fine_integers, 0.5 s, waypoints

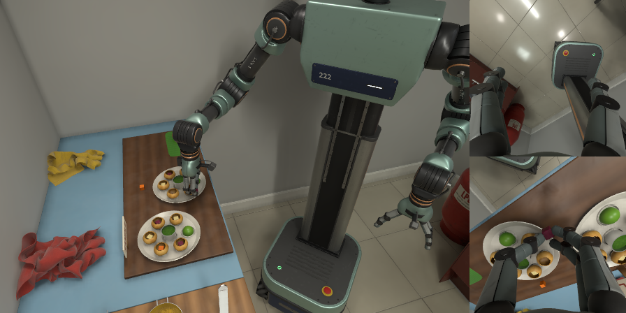R 388 -387 83, 0 0 -100, 95 33 0, 8, tips 0 -13 145, 12 14 147, -12 10 146. L 189 270 44, 0 0 -100, 0 -100 0, 126, tips 0 75 145, 12 -74 147, -12 -74 147. Base. Camera 989 134 859, -67 -40 -63, -51 86 -1
38777,-38675,8297,18202,25551,-4,754,0,-1294,14510,1151,1372,14730,-1152,968,14570,18891,27015,4350,-31411,14,29,12610,0,7514,14544,1151,-7409,14653,-1152,-7409,14653,0,0,0

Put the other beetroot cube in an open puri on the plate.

36247,-43987,6771,16747,26552,13,0,0,-911,14352,1151,671,14506,-1152,969,14485,18853,26963,4379,-31399,14,28,12610,0,7515,14544,1152,-7410,14652,-1151,-7409,14652,18,9,2
